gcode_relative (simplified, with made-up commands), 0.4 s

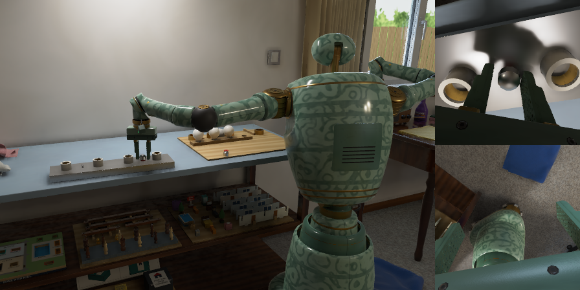R 459 -369 171, 0 1 -100, -33 -94 -1, 110. L 170 755 49, 0 0 -100, 16 99 0, 33. Base. Camera -1302 655 522, 95 -13 -28, -13 -99 1

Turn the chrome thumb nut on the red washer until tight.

T1 G91 G1 X0.0 Y0.0 Z0.0 A0.0 B0.0 C0.0 S110.0
T2 G91 G1 X-0.1 Y0.8 Z0.1 A-0.3 B0.0 C48.8 S32.8
